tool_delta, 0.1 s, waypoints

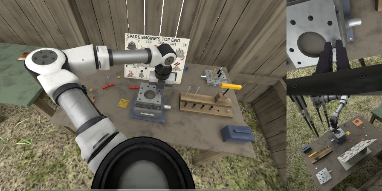R 83 513 394, 0 100 -1, 99 0 -16, 8. Base. Head 0 54. Camera 694, 0 81 59, 100 0 0

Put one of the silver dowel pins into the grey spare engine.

R500500514500500500497 B500500500 E499500
